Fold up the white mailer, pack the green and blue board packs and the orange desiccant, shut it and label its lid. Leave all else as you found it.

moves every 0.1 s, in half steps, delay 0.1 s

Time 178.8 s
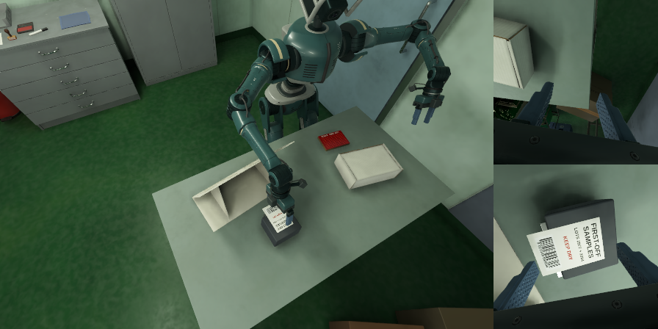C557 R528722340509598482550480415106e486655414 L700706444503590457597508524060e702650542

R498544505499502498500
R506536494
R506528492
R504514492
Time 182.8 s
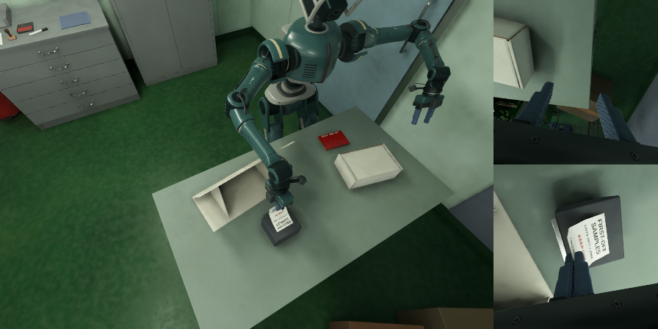C557 R528712340507599488549486414000e489651413 L700706444503590457597508524060e702650542

R528418496497502499500
R551426512492504496500
R572454534487504494500
R586482552483504493500
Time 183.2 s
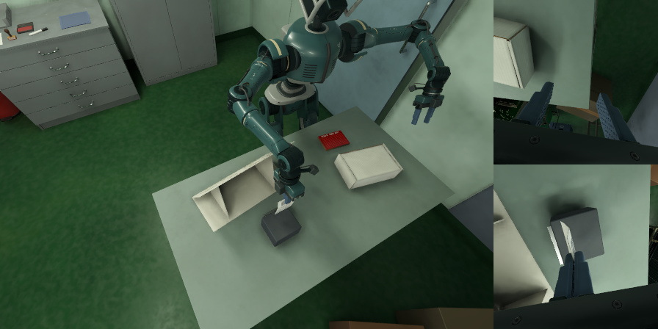C557 R538697342509598482547480414000e489645413 L700706444503590457597508524060e702650542

R594498562483506493500
R597500563482506492500
R597500563482506492500e511488496
R597500563482506492500e521486493
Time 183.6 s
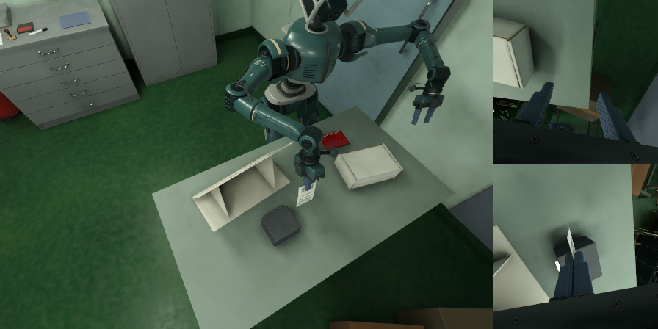C557 R559697356513594468542466416000e488644414 L700705444503590457597508524060e702650542

R597500563482506492500e532488489
R595500564482506492500e540492486
R596500566482506492500e553490483
R596502566482506492500e568488482
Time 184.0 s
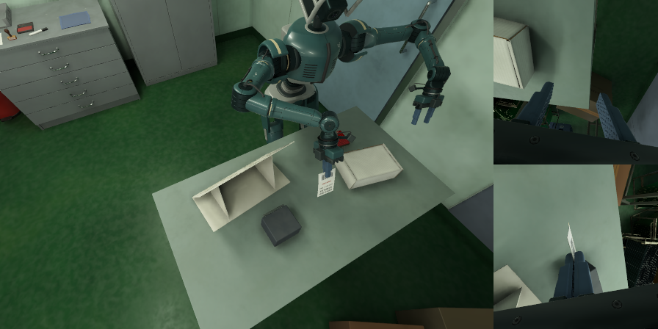C557 R579697370517588455536452420000e497641411 L700705444503590457597508524060e702650542

R594506566482506492500
R592508567485506493500
R591512570485506493500
R589516570482506492500
